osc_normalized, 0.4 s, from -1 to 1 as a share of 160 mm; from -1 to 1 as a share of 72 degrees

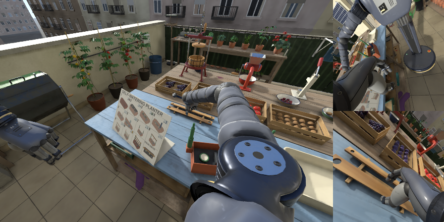R 499 -712 50, 0 0 -100, 23 -97 0, 48, tips 15 15 125, 24 78 126, 6 78 125, -10 40 66, -21 39 60. L 523 52 315, 0 0 -100, 84 54 0, 31, tips 16 -24 125, 24 -70 126, 6 -70 125, -10 -40 66, -21 -39 59. Base. Head -46 40. Camera 109 -61 685, 53 -55 -65, -72 -69 0

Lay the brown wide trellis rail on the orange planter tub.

[0.008, 0.010, -0.146, -0.002, 0.003, -0.003, 0.29, 0.000, 0.054, 0.000, 0.000, -0.040, 0.000, 0.000, -0.040, -0.004, 0.000, 0.000, 0.000, 0.000, 0.000, 0.000, 0.000, 0.000, 0.000, 0.000, 0.000, 0.000, 0.35, 0.000, 0.000, 0.000, 0.000, 0.000, 0.000, 0.000, 0.000, 0.000, 0.000, 0.000, 0.000, 0.000, 0.000, 0.000, 0.000, 0.000, 0.000, 0.000, 0.000]
